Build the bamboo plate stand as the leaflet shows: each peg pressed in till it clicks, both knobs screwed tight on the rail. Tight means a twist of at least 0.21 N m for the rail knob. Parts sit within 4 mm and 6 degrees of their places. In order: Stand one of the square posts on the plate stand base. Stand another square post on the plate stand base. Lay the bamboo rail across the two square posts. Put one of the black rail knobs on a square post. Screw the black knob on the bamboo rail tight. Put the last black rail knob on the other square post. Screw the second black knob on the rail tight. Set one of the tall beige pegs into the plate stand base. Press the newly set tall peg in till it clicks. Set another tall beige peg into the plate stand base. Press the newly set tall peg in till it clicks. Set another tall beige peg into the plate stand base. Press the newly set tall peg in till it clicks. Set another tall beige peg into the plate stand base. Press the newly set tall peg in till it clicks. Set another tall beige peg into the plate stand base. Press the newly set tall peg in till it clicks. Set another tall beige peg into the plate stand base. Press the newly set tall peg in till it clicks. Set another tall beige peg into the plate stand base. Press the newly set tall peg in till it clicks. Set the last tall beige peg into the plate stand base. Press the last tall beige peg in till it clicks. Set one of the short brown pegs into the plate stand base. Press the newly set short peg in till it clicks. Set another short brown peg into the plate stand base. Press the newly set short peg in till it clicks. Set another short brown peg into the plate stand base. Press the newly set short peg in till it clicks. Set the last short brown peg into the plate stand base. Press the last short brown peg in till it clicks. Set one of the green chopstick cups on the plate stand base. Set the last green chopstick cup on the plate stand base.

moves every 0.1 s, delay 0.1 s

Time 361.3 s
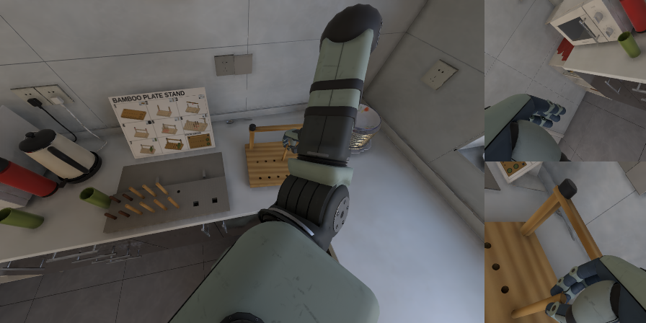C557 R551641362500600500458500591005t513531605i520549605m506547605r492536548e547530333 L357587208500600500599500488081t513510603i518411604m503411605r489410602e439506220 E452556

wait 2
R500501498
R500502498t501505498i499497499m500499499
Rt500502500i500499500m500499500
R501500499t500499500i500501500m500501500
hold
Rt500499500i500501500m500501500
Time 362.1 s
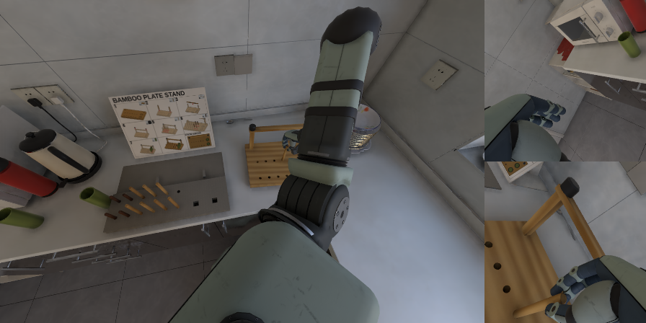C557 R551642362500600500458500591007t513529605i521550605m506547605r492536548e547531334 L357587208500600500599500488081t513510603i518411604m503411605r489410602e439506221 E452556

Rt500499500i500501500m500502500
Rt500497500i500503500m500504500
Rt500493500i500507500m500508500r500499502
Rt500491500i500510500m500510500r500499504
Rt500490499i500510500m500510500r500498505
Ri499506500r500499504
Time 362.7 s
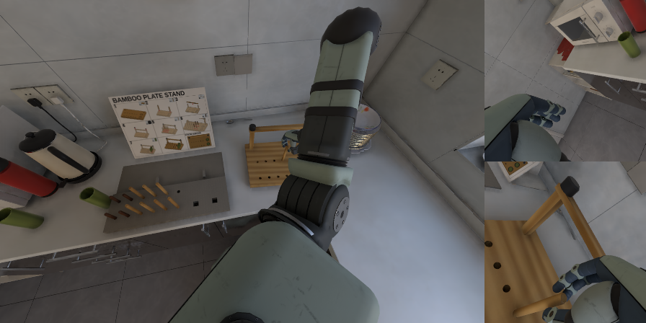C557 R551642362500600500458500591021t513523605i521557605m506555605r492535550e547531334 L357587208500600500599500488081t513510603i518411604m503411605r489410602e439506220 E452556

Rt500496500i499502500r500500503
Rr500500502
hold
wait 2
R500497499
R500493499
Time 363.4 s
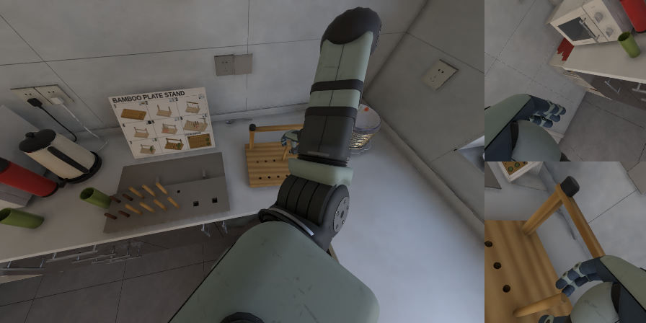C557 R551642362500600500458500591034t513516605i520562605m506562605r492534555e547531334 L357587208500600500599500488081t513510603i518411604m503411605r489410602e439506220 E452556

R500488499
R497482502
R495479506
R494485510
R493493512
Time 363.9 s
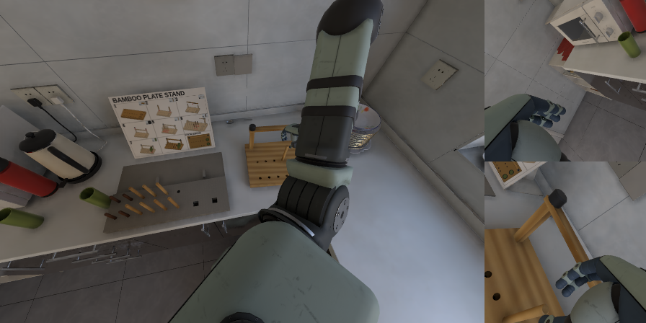C557 R549634365500600500458500591034t513516605i520562605m506562605r492534555e543526331 L357587208500600500599500488081t513510603i518411604m503411605r489410602e439506221 E452556

R496497508
hold
hold
hold
hold
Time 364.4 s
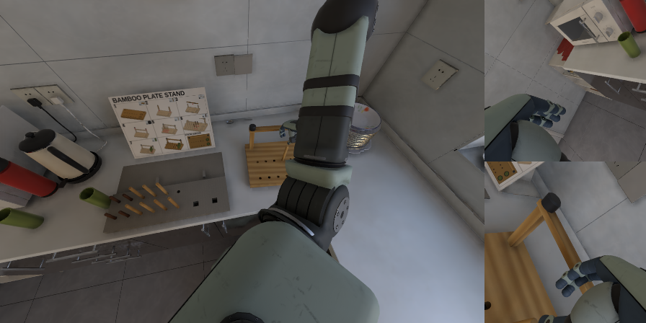C557 R548633367500600500458500591033t513516605i520562605m506562605r492534555e540525330 L357587208500600500599500488081t513510603i518411604m503411605r489410602e439506220 E452556

hold
R500506499
R500512499
R501513499
R501511499
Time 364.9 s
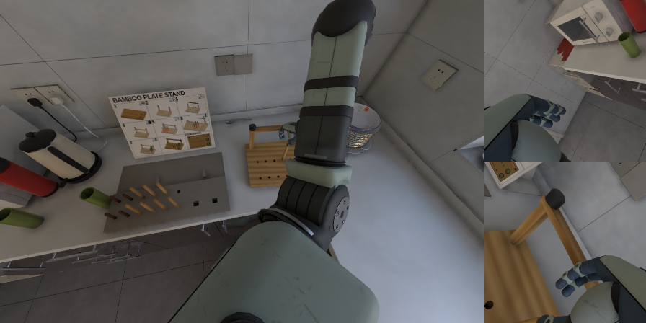C557 R548637368500600500458500591033t513516605i520562605m506562605r492534555e541527332 L357587208500600500599500488081t513510603i518411604m503411605r489410602e440506220 E452556

R500511499
R500511499501499500500
R501513498t499501500
R501513499
R502511499
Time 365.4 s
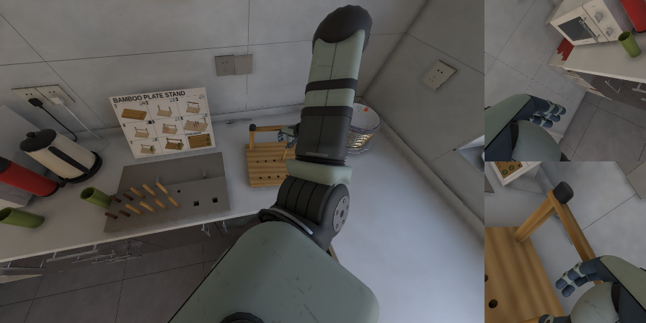C556 R547641368500600500457500590033t513517604i520562605m506562605r492534555e544531335 L357588209500600500599500488081t513510603i518411604m503411605r489410602e440506221 E452556

hold
Rt499499501
hold
R503509500t499498501
R503501499
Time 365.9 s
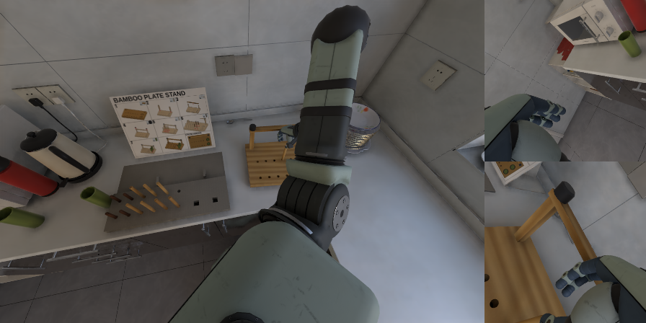C556 R547641369500600500457500590032t513518604i520562605m506562605r492534555e543531336 L357588209500600500599500488081t513510603i518411604m503411605r489410602e440506222 E452556

R502491499
R499476500t500498501
R495463500501499501500t500502500i500499500m500499500
R482461500501497500500t501505499
R469465503500495500500t501508499i500497500m499497500r500500498
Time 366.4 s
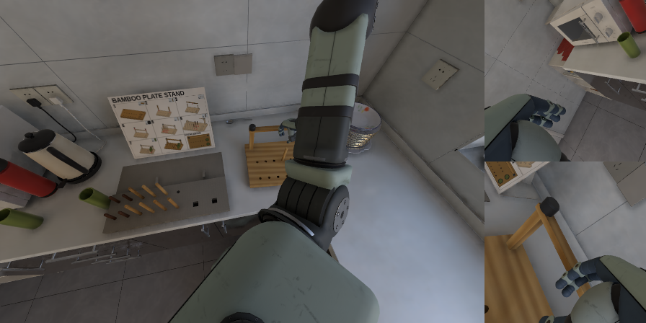C557 R545630368500600500456500590033t512516605i520562605m506561605r492534555e539524329 L357587208500600500599500488081t513510603i518411604m503411605r489410602e439506220 E452556

R458474504500494500500t500501500i500499500m500499500r500500501
R453482504500493500500t500498500r500500501
R450488502500492500500m500501500
R450492498500492500500
R449494494500492501500
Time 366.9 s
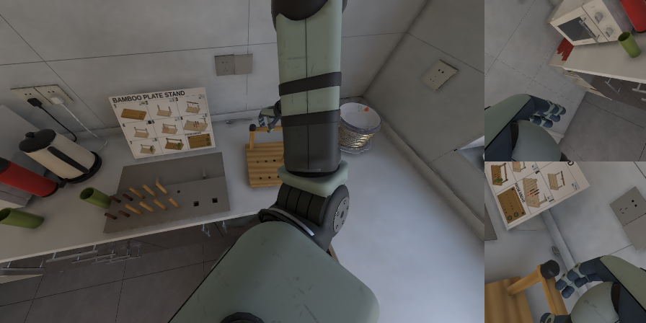C557 R521618370500600500445500583029t512518604i520560605m505560605r492534556e521515320 L357587208500600500599500488081t513510603i518411604m503411605r489410602e440506220 E452556

R449497491500492501500
R450499488500492500500
R450501486500492500500
R451503483500492500500
R453503481500492501500
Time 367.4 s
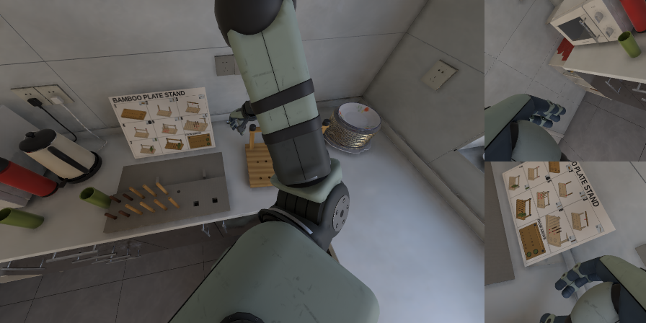C557 R493618365500600500433500574030t512518604i520560605m505561605r492534556e504515312 L357587208500600500599500488081t513510603i518411604m503411605r489410602e440506220 E452556

R454504478500492501500
R456505475500492500500e470508477
R457506472500492500500e476506477
R459507470500493500500e491499484
R460507468501493501500e500495490
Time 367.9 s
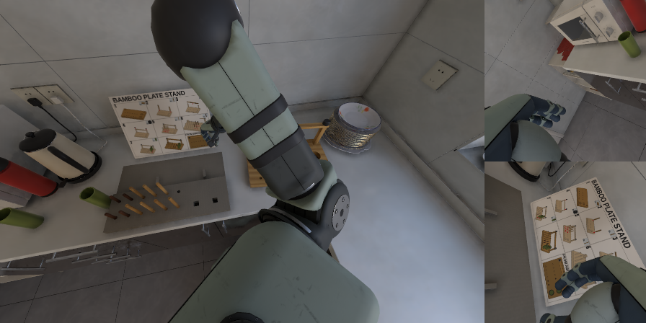C557 R468621352500600500423500563030t512518604i520560605m505561605r492534556e490518300 L357588208500600500599500488081t513510603i518411604m503411605r489410602e440506221 E452556

R462508466501492501500e502496494
R465509465500492500500e502498498
R467509463500493500500e500500501
R468511460500493500500e498503503
R470512459500492501500e493506501
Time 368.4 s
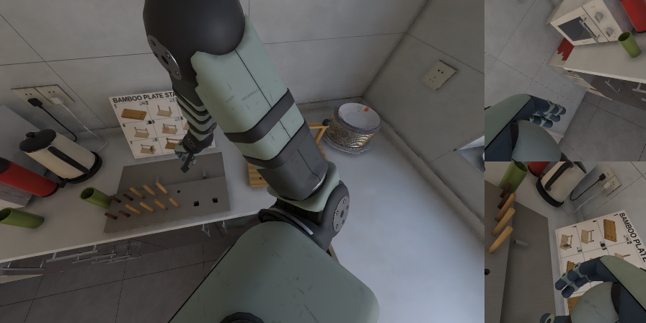C557 R448626333500600500415500552030t512518604i520560605m505561605r492534556e490516297 L357588208500600500599500488081t513510603i518411604m503411605r489410602e440506221 E452556

R473513458500492501500e490509501
R476515457500493500500e488511504
R481516461500494500500e486513503
R486515468500495500500e486515503
R491514477500496500500e488514504
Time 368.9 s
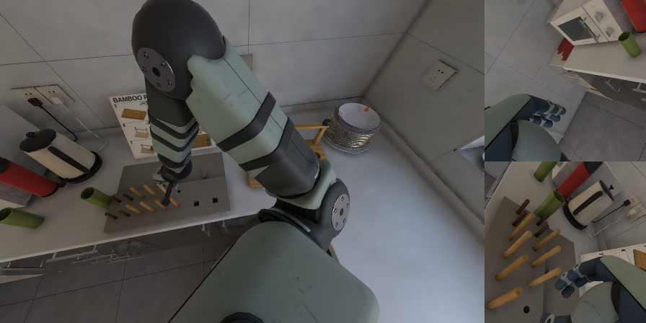C557 R434634311500600501409499540030t512518604i520560605m505561605r492534556e485521298 L357588208500600500599500488081t513510603i518411604m503411605r489410602e440506221 E452556

R495513486e490513507
R499507494500499501500e495508506
Re499503503
R502500500
hold
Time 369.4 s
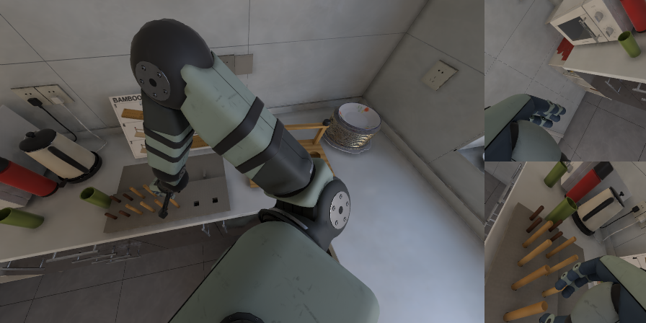C557 R432639306499600501407499538030t512518604i520560605m505561605r492534556e481526299 L357588208500600500599500488081t513510603i518411604m503411605r489410602e440506221 E452556

R501500500t500501500i500499500m500499500
R502505498499500500500t500505500i500495500m500495500
R502511497499500499500t500508500i500492500m500492500
R502513498t500510500i500490500m500490500
R502511499t500502500i500499500m500499500e495512510
R502509500t501506499i500497499m500497499r500500499e498511514
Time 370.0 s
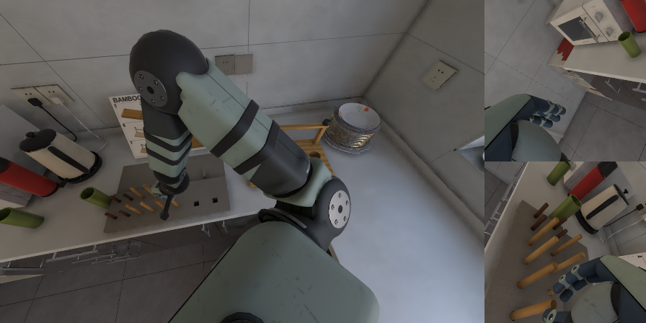C557 R432643305500600500407500538015t513525604i520553605m505553605r492534556e478529300 L357588208500600500599500488081t513510603i518411604m503411605r489410602e440506221 E452556

R501507500t500501500i500497500m500498500r499500500e499510512
R501504500t500503500m500496500r499500500e499506507
Rt500502500i500497500m500497500r500500501e499502502
Rt500504499i500498499r501500500
Rt501510497i499496498m500496498r501500498
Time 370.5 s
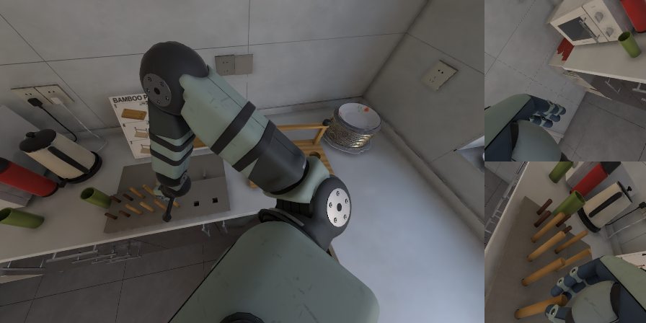C557 R432646305500600500407500538008t513529604i520549605m505549605r491534555e478532304 L357588208500600500599500488081t513510603i518411604m503411605r489410602e440506220 E452556

Rt501513495i499495498m500494497
Rt501512496r500500497
R502494500i499495498
R502488500r500500498
R501484500r500500498
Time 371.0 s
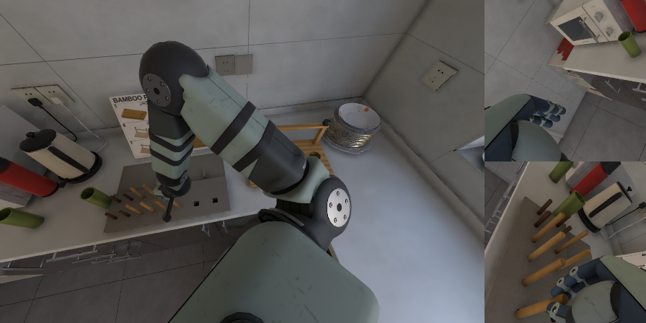C557 R432645305500600500407500538004t513531604i520548605m506549605r492534552e478532304 L357588208500600500599500488081t513510603i518411604m503411605r489410602e440506221 E452556

R501483500r500500498
R501485500
R501489500r500500498
R501493500
hold
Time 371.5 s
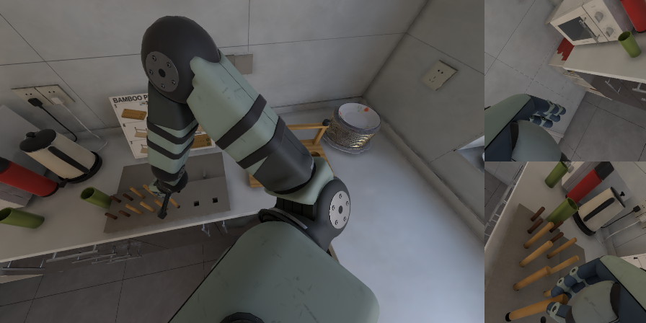C557 R432638305500600500407500538004t513531604i519548604m506549605r492534550e482526303 L357588208500600500599500488081t513510603i518411604m503411605r489410602e440506221 E452556

Rm499494497r500501498
hold
hold
hold
R502500501r499501500
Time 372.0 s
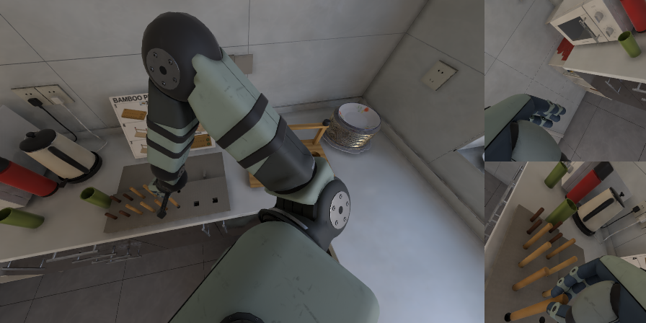C557 R432637305500600500407500538004t513532604i519548604m505549604r492535547e483525303 L357588208500600500599500488081t513510603i518411604m503411605r489410602e440506221 E452556

hold
R502500501
hold
hold
R502489500
R502478500
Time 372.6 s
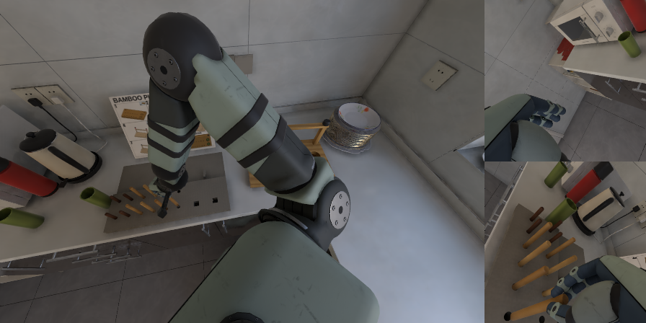C557 R432637306500600500407500538004t513532604i519548604m505549604r491536547e483525303 L357588208500600500599500488081t513510603i518411604m503411605r489410602e440506221 E452556

R501466500
R501458500
R502455500
R502457500
R501467500
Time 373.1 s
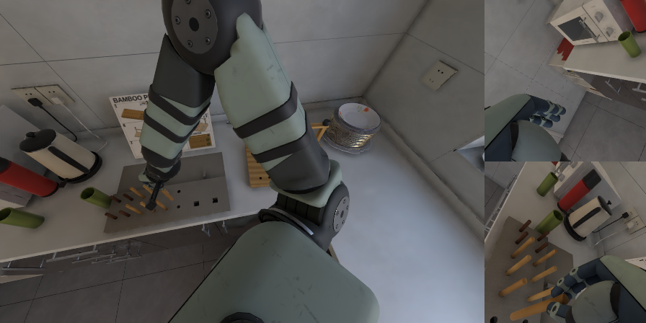C557 R432619306500600500407500538004t513532604i519548604m505549604r491536547e495513299 L357588208500600500599500488081t513510603i518411604m503411605r489410602e440506221 E452556

R500478500
R500488500t500510497
hold
hold
hold
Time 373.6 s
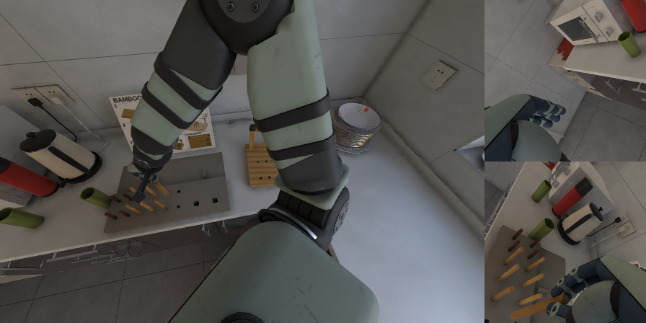C557 R432608306500600499407500538004t513531604i519548604m505549604r491536547e503508296 L357588208500600500599500488081t513510603i518411604m503411605r489410602e440506221 E452556

R502500500t500511496 B501503500
B503511500
B505523499
B508535499
B510545500
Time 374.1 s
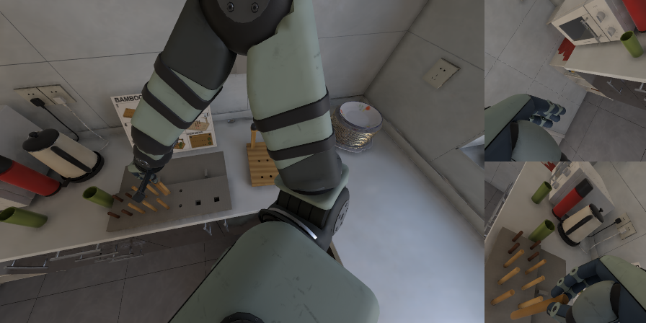C557 R431609305500600499407500538004t512532604i519548604m505549604r491536547e501508295 L356587208499600500599501488081t513510603i518411604m503411605r489410602e438506219 E452556

B512551500
B512554499
B512554499
B512552499
B511545499
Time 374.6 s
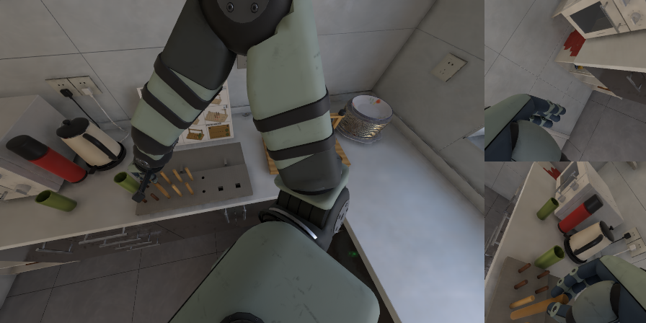C557 R432609306500600500407501538004t512532604i519548604m505549604r491536547e503508297 L357588208500600500599500488081t513510603i518411604m503411605r489410602e441506221 E452556

B509537500
B506528500
B503516500
hold
hold
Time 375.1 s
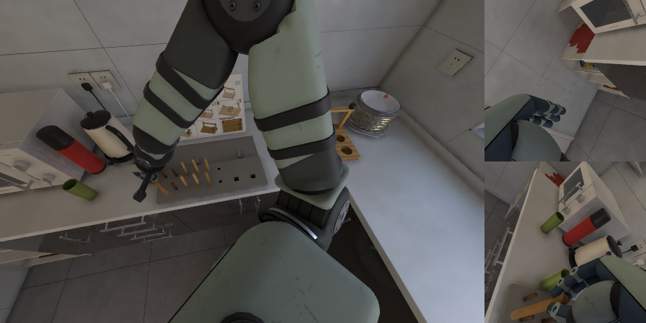C556 R433609306501600500407501538004t512532604i519548604m505549604r491536547e505508298 L358588209500600500599500488081t513510603i518411604m503411605r489410602e443506222 E452556

hold
hold
hold
hold
hold
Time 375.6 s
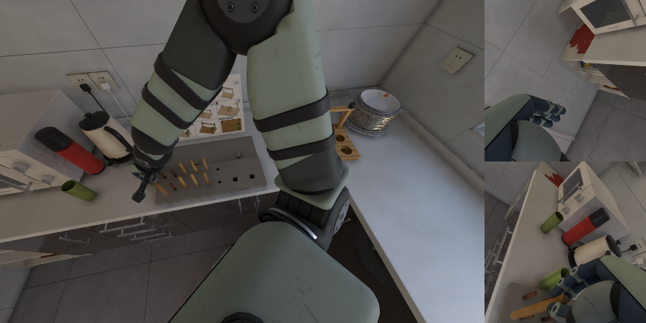C557 R432609306500600499407500538004t512532604i519548604m505549604r491536547e502508296 L357588208500600500599500488081t513510603i518411604m503411605r489410602e440506220 E452556

hold
hold
hold
R502495508500502500500t500510496i500496499
R502491517500504500500t500508497i500497500m500495498
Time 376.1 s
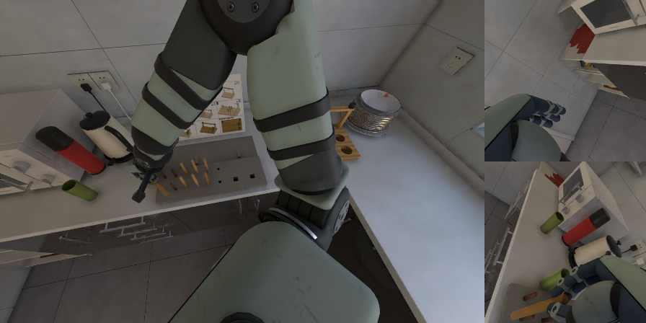C557 R432609306500600499407500538004t512532604i519548604m505549604r491536547e503508296 L357588208500600500599500488081t513510603i518411604m503411605r489410602e440506221 E452556

R504491529500508500500t500507498
R509493541500511500500t499506498i499498499
R513496548500512500500m500495498
R516499551500513500500t500506498m500496498
R519500551501514500500t500505498
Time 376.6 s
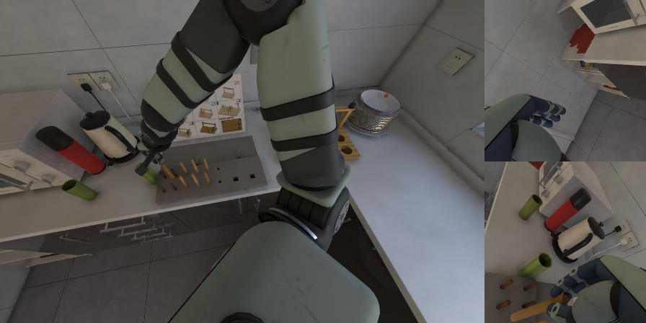C557 R435605324500600499414501552005t512531604i520548605m505549605r491536547e508508302 L357588208500600500599500488081t513510603i518411604m503411605r489410602e440506221 E452556

R522501549501513500500t500503499i500500501m500497499
R526501548500513501500r500500501
R529502546500513501500
R532502544501513500500t500503499i500499499r501499502
R534503543501513499500
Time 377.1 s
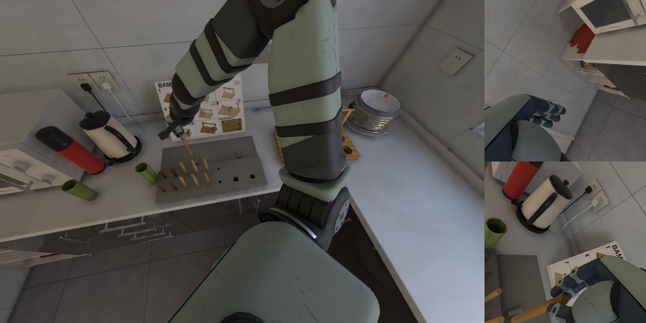C557 R448606350499600499430500571006t512531604i520549606m505549605r491536548e514511311 L357588208500600500599500488081t513510603i518411604m503411605r489410602e440506221 E452556

R536503540501513500500
R538503537500513500500
R540503535500513500500
R543504533501513500500
R546504530501513500500
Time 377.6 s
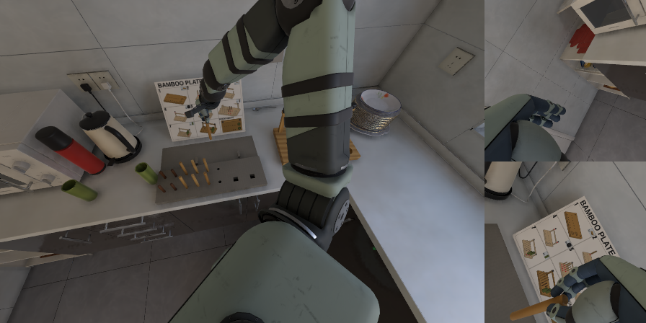C557 R467608372500600499450501586006t512530604i520548605m505549605r492535549e523514318 L357588208500600500599500488081t513510603i518411604m503411605r489410602e440506220 E452556

R547504527500513500500
R547504524500513500500
R549504522500513500500e523507508
R551505519501513500500
R552505515501512500500
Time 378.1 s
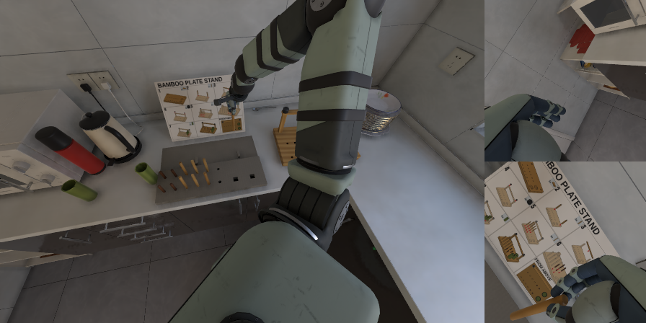C557 R493611387500600499472501596006t512530604i520548605m505549605r492535549e535516322 L357588208500600500599500488081t513510603i518411604m503411605r489410602e440506220 E452556

R553505512500512499500
R553506509500513499500e514502499
R554506506500513500500e503498497
R553506503500513500500e493495496
R552506499501513500500e488496498
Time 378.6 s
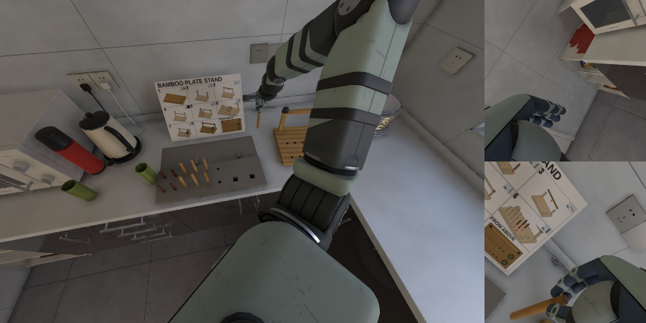C557 R522615393500600499496501600006t512530604i520548605m505549605r492535549e544517322 L357588208500600500599500488081t513510603i518411604m503411605r489410602e439506220 E452556

R553506496501513500500e487498500
R554507493500512499500t501503499e487500503
R553507490500512499500e487503506
R553508487500513500500e487506508
R552508484500513500500e488509511
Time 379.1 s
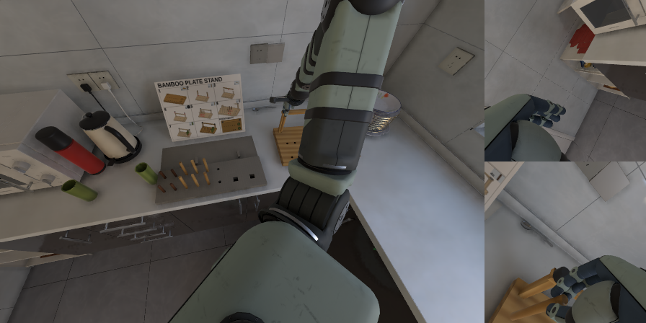C557 R551619391500600500519500598006t513530604i520548605m505549605r492535549e538517323 L357588208500600500599500488081t513510603i518411604m503411605r489410602e439506220 E452556

R550509481500513500500e497510511
R549509478500513500500e510508507
R547511475500513500500e513509508
R545512473501512500500e510511510
R540512473501511500500e512511508
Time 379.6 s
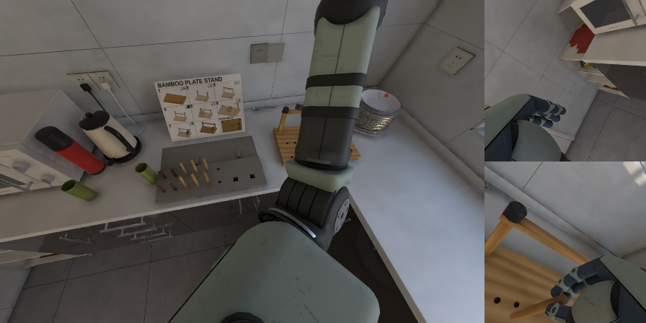C557 R578625381500600499543501590006t513530604i520548605m505549605r492535549e539521327 L357588208500600500599500488081t513510603i518411604m503411605r489410602e439506220 E452556

R533513475500510500500
R522512482500507500500
R513511488500504499500
R506506493500502499500
hold
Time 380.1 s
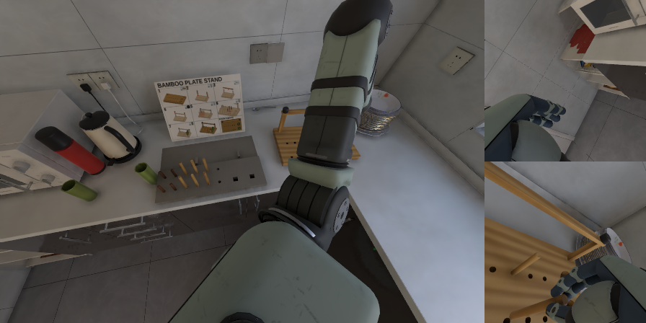C557 R593632371500600500556500583006t513530604i520548605m505549605r492535549e546526331 L357587208500600500599500488081t513510603i518411604m503411605r489410602e439506220 E452556

hold
hold
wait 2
R500499498
R499499498
hold
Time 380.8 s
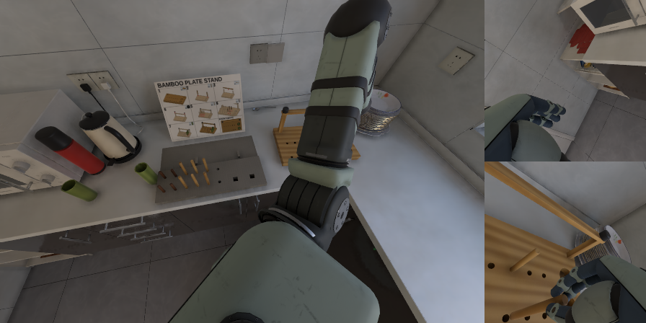C557 R594632370500600500557500582006t513530604i520548605m505549605r492535549e546527331 L357588208500600500599500488081t513510603i518411604m503411605r489410602e439506220 E452556

hold
hold
R501504499
R502509499500500501500
R502510499
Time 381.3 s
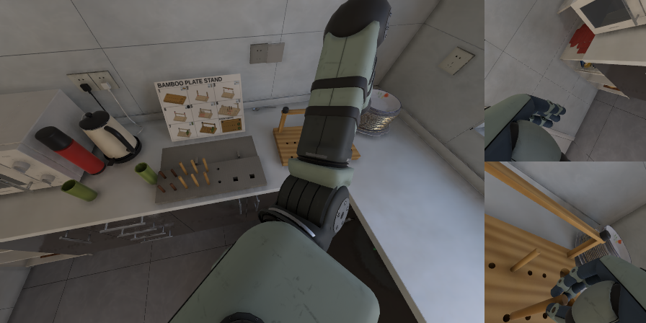C557 R594633370501600500557500582006t513530604i520548605m505549605r492535549e547527331 L357588208500600500599500488081t513510603i518411604m503411605r489410602e439506221 E452556

R501508499
R501507499
R500506499
hold
hold
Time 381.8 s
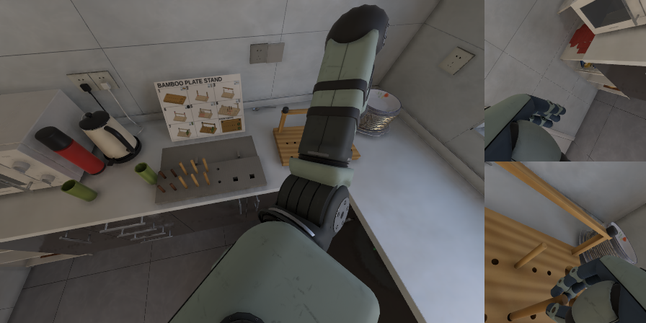C557 R594638370500600500557500582006t513530604i520548605m505549605r492535549e549530333 L357587208500600500599500488081t513510603i518411604m503411605r489410602e439506220 E452556

hold
R501501498
R502502498
R501503498
R501503499
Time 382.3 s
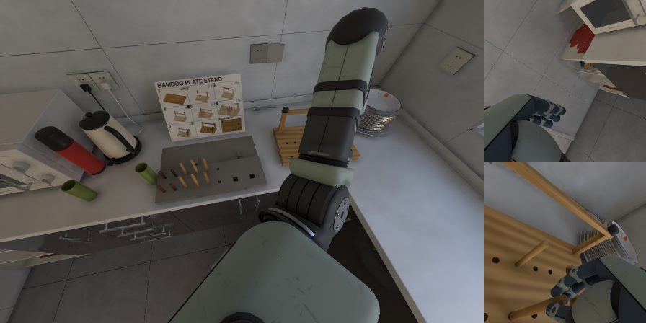C557 R594639370500600500557500582006t513530604i520548605m505549605r492535549e550531333 L357588208500600500599500488081t513510603i518411604m503411605r489410602e439506220 E452556

R500503499
R500503498
R499503497
R497503497
R498502498
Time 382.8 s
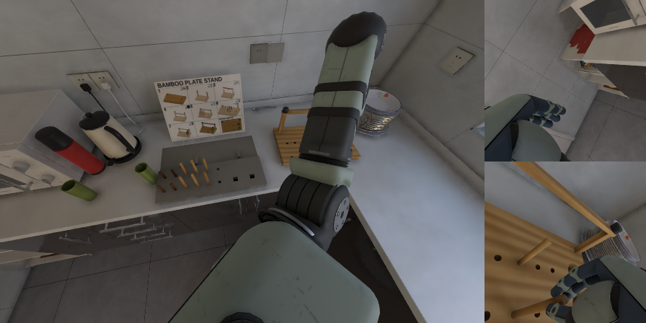C557 R594641370500600500557500582006t513530604i520548605m505549605r492535549e550533334 L357588208500600500599500488081t513510603i518411604m503411605r489410602e439506220 E452556

hold
hold
R500501499t499503499
R500502499m500498499
Rt500501500m500499500
Rt501500500i500501500m500501500
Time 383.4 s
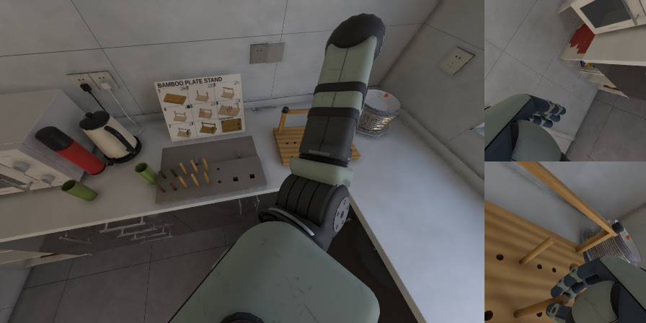C557 R594642370500600500557500582006t513530604i520548605m505549605r492535549e551533334 L357588208500600500599500488081t513510603i518411604m503411605r489410602e439506221 E452556

Rt500499500
Rt500499500i500502500m500501500
R500499499t500499500m500502500
Rt500497500i500503500m500504500
Rt500493500i500507500m500507500r500500502
Rt500489500i500510500m500510500r500499504
